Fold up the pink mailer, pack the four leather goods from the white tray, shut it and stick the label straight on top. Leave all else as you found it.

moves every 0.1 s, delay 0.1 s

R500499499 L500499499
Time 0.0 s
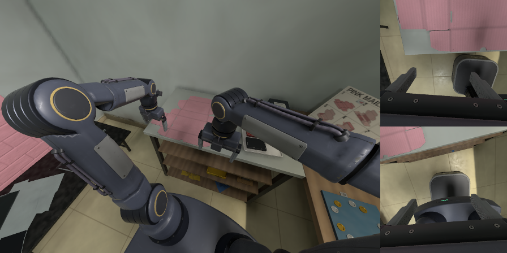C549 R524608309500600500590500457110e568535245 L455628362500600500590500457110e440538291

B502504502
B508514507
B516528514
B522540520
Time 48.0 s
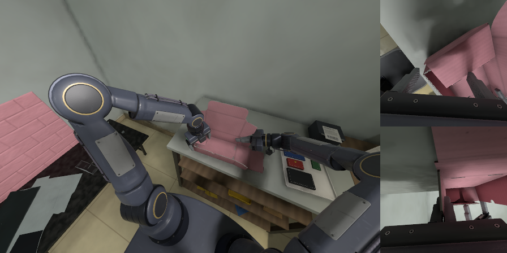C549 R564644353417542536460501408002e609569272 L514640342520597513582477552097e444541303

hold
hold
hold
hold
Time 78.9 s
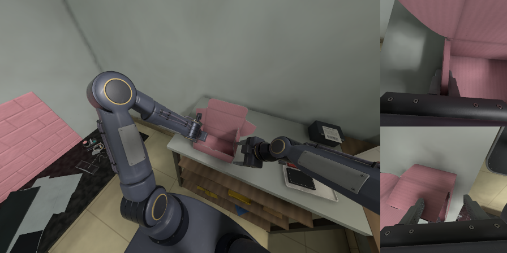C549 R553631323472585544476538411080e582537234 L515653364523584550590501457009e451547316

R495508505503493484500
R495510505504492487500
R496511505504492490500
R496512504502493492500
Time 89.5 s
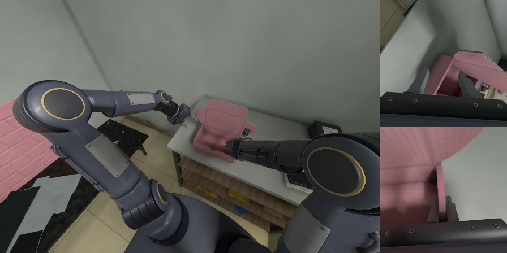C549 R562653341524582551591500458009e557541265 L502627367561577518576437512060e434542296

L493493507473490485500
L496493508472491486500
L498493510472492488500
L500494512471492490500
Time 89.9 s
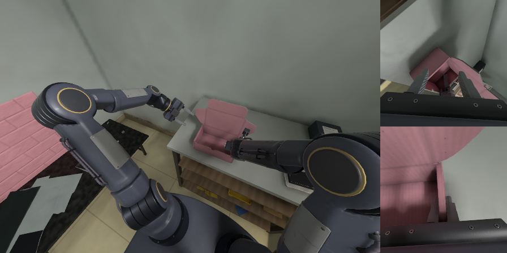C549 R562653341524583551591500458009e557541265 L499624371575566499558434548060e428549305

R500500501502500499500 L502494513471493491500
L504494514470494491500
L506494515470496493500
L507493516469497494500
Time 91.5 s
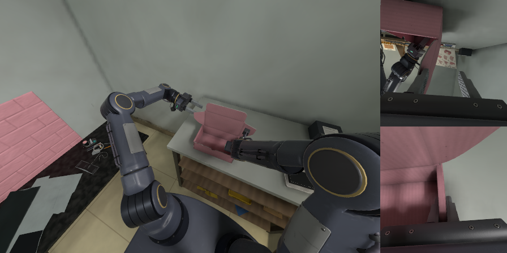C549 R562652341524582552591500458009e557541265 L515618381588527460541504591060e435576337

L519499475
L525499480
R499500502 L528499486
L529499489
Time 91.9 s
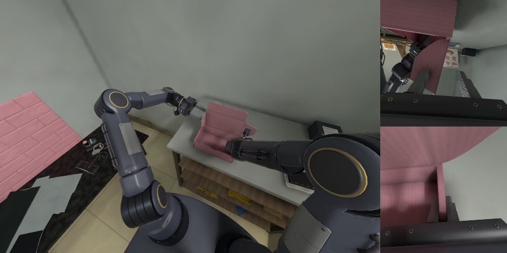C549 R562652341523582552591501458009e557541265 L522618372587527459541504591060e434571334

L524500492
L513499496
L504499499
hold
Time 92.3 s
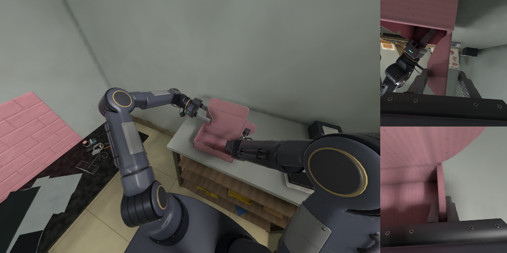C549 R562653341524583551590500457009e557541265 L529618370587527459541504591060e437570335

hold
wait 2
L502499499
hold
hold
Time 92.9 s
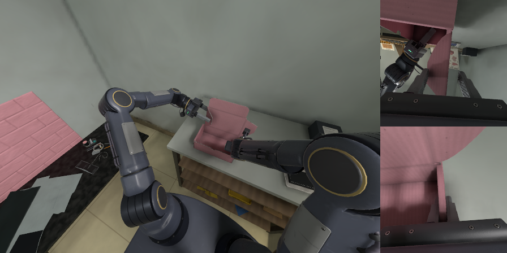C549 R562653341524583551590500457009e557541265 L529618370587527459541504591060e437570335

hold
L501499499500500500460
L501499499500500500460
L501499499500500500460
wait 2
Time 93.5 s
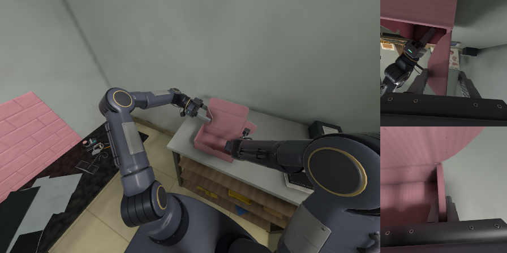C549 R562653341524583551590500457009e557541265 L530618370587527459542504591060e437571335

L500499499500500500461
hold
hold
hold
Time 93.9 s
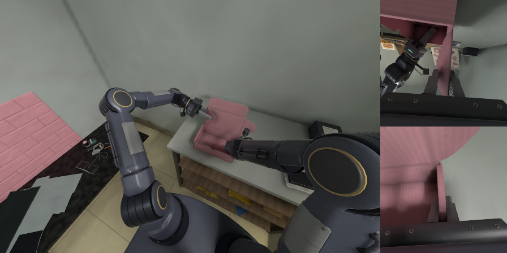C549 R562653341524583551591500458009e557541265 L530618370587526459542504591020e437571335

hold
L501500499500499500497
hold
L501500499500499500500
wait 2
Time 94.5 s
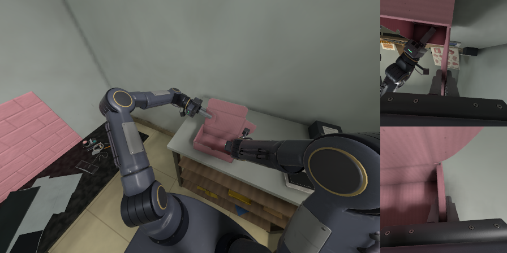C549 R562653341523583551591500458009e557541265 L529618370587526459542504591007e437571335

R500499499500500500500 L501499498
hold
R501499500
L501499499
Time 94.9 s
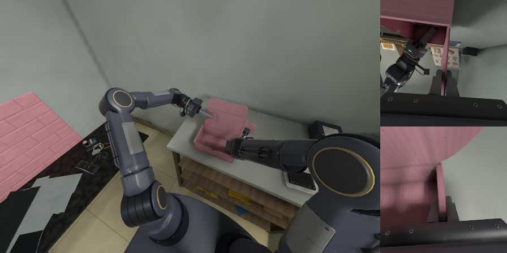C549 R562653341523584550591500459009e559541265 L529618370587526459542504591007e437571335

R500499499500500500500
hold
hold
R500499499
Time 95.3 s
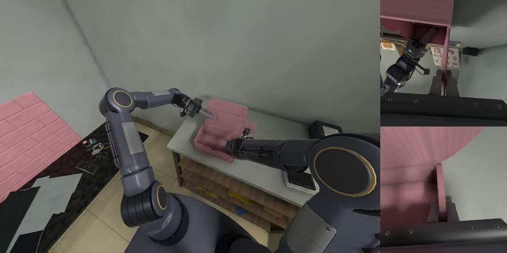C549 R562653341523584550591500459009e559541265 L530618370587526459542504591007e437571335

hold
R500499499501500500540
R500499499501500500540
R500499499500500500540
R500499499500500500540
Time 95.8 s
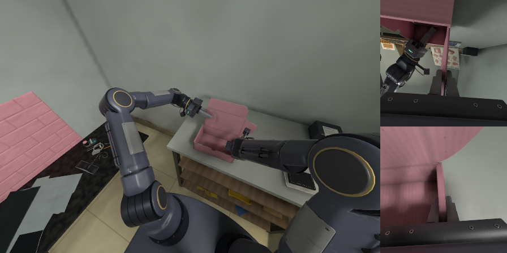C549 R562653341522583550591500459009e559541265 L530618370587526459542504591007e437571335

R500500499501501499540
R500500499501500499540
R500500499500500500531
hold
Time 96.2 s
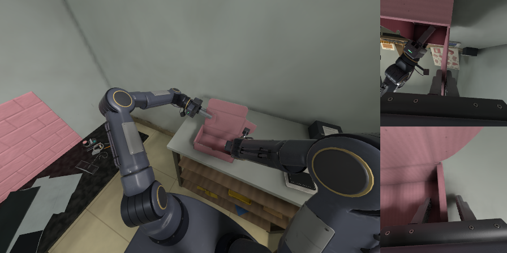C549 R562652341523583550591500459049e558541265 L530618370587526459542504591007e437571335

hold
hold
hold
hold
R500493500503501499500
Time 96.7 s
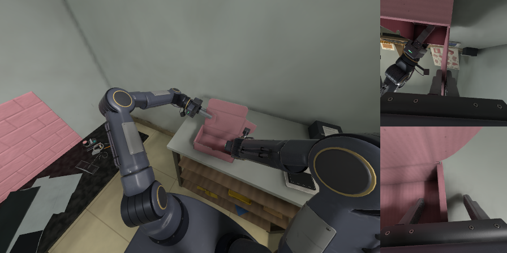C549 R562653341523584550591500459080e559541265 L530618370587527459541504591007e437570335

R500478501504501498500
R500463501
R502452499500500500500
R509457493493501503500
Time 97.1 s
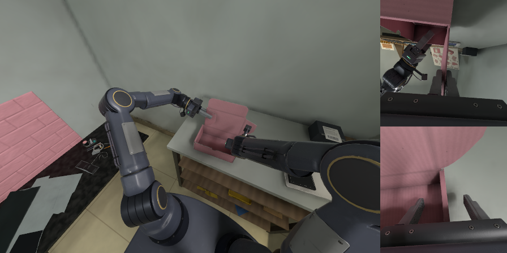C549 R562647341524582552591500458080e561539259 L530618370587526459541504591007e437570335

R520473483483501508500
R529491475475500511500
R534499471472499513500
R537502471473498513500
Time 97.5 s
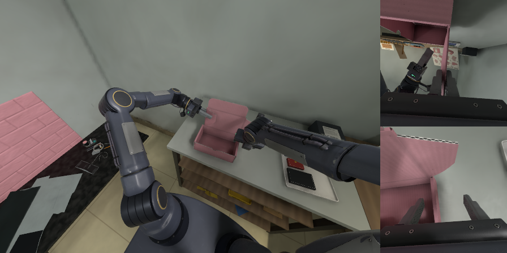C549 R569633336517592534590499457080e576538250 L530618370588527460541504591007e437570335

R543505474478498511500
R548507480485498507500
R552509486492498503500
R554510490497497501500
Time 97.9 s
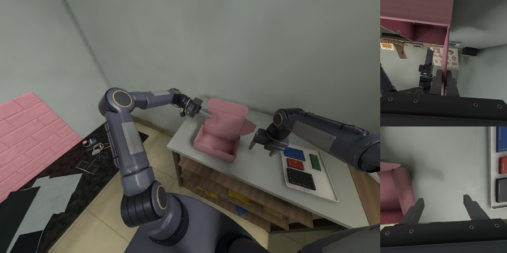C549 R586634326501600504592500460080e586542252 L530618370588527460541504591007e437570335

R552510492499497500500
R553509493500497500500
R552509493500497500500
R551509492500497499500
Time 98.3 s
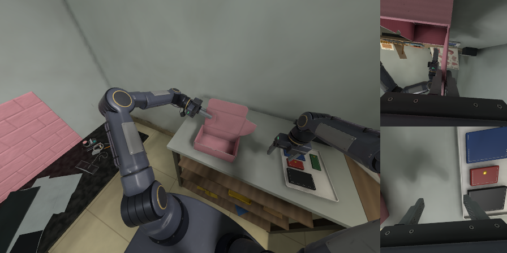C549 R609638322500600500593500464080e593546253 L530618370588527460541504591007e437570335

R547509493500498499500
R539507494500498499500
R528504496
R517502497
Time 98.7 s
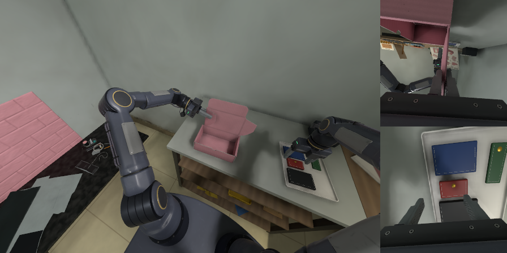C549 R628642320500600500595500467080e600550254 L529618370587527460541504591007e437570335

R507501498501500500500
hold
hold
hold
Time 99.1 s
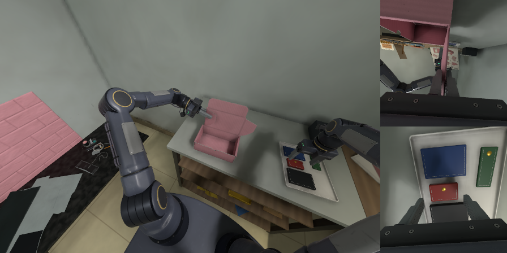C549 R633643319500600501595500468080e601551255 L530618370587527460541504591007e437570335

R500506500
R500513500
R501515500
R501513499
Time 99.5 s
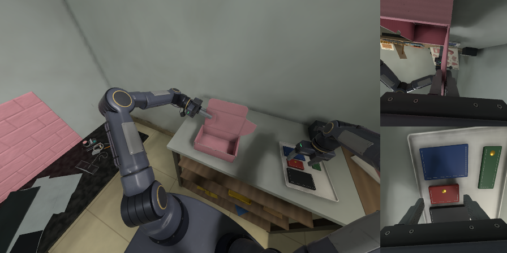C549 R633647320500600501595500468080e602552256 L530618370587527459541504591007e437570335

R500512499
R500512499
R500511499
R500510499
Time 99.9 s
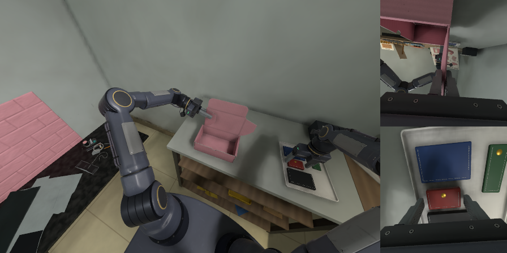C549 R633652319500600501595500468080e603554257 L530618370587527459541504591007e437570335

hold
hold
R500499500
hold
hold
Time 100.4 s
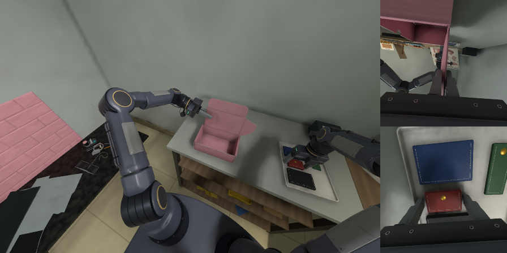C549 R633654320500600501595500468080e604555258 L530618370587527459541504591007e437570335

hold
R500500499
R500500498
hold
R500499499
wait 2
R500499499500500500486
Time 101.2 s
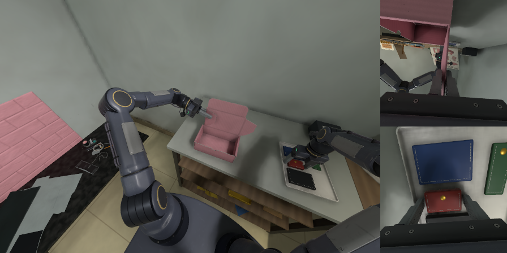C549 R633654319500600501595500468080e604555258 L530618370587527459541504591007e437570335

hold
hold
hold
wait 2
R498491499500500500495
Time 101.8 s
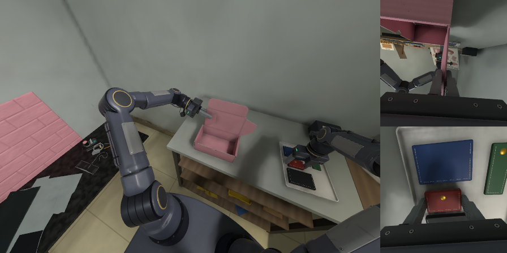C549 R633654319500600501595500468069e604555258 L530618370587527459541504591007e437570335

R497476500
R485467502
R467470504500501500500
R452480506500502500500
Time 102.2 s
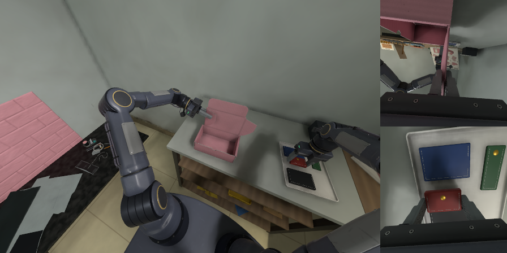C549 R631646320500600501595500468069e601552256 L529618370587527459541504591007e437570335

R445484507500502500500
R445487507500502500500
R443487507500502500500
R445488508500502501500
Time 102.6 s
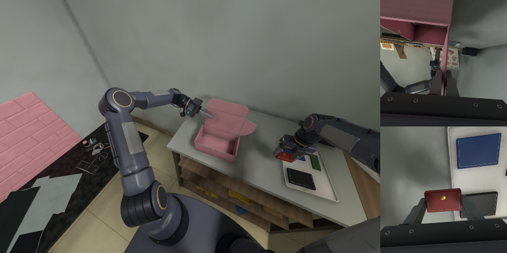C549 R612640322501600501594500465069e593546253 L530618370587527459541504591007e437570335

R444488508500502501500
R445490510
R444492513500501500500
R445494516
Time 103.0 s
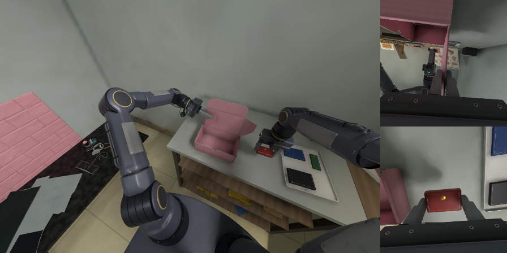C549 R586634327501600501593500463069e585543255 L530618370587527459541504591007e437570335

R447497519
R448499521
R446500523
R448500523
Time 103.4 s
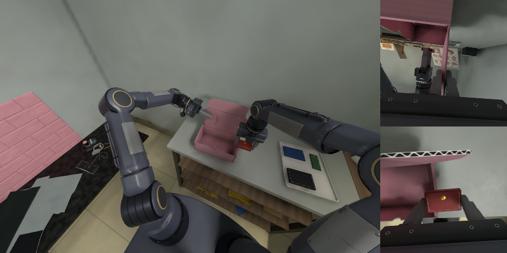C549 R563633335501600500592499462069e577544264 L530618370587527459541504591007e437570335

R448500523
R447500522e475515528
R448500522
R457512518
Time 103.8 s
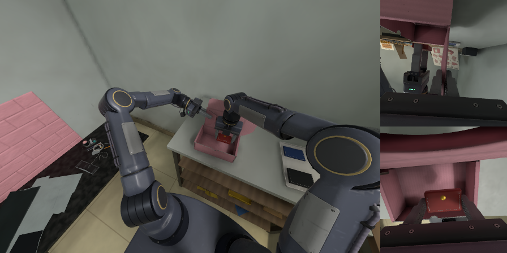C549 R541633345501600500593499462069e566548275 L530618370588526460541504591007e437570335

R472531511
R488543505
R497541501
R501532499
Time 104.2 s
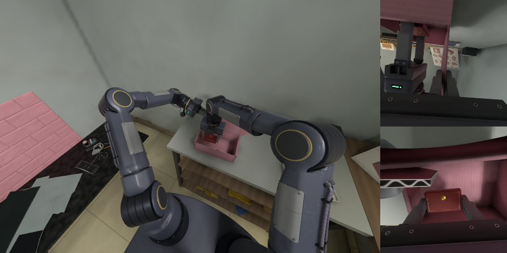C549 R527644351501600500593499462069e558555284 L530618370588526460541504591007e437570334

R501522499
R501512499
R501505499500501500500
hold
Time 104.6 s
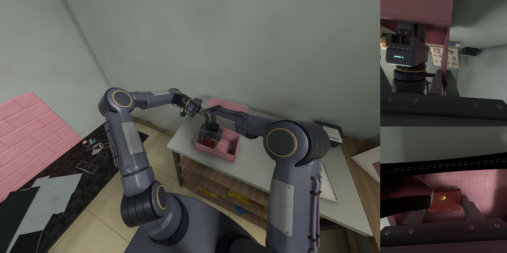C549 R527654351501600501593500462069e557559288 L530618370587527460541504591007e437570334

R501501499500500500500
hold
R500499499500500500500
hold
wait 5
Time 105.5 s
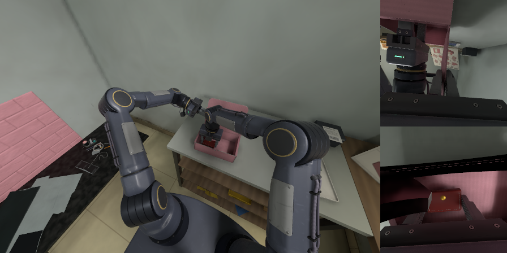C549 R527654351500600501592500461069e557559288 L530618370587527459541504591007e437570334

hold
R500499499500500500510
hold
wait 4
R501496499
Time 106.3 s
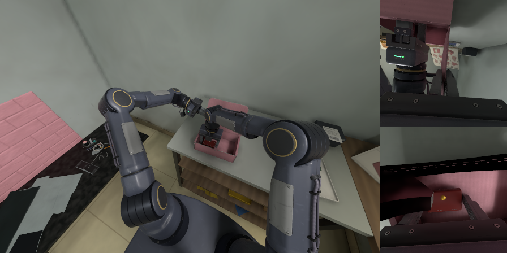C549 R527654351500600501592500461079e557559288 L530618370587527460541504591007e437570334

R501484498
R501469498
R502456498
R507454496
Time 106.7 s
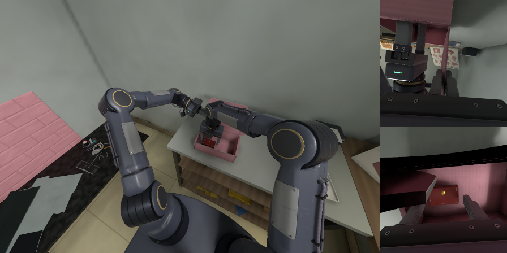C549 R527646351500600501592500461079e558556285 L530618370588527459541504591007e437570334

R522465489
R539482481
R549493477
R550497476
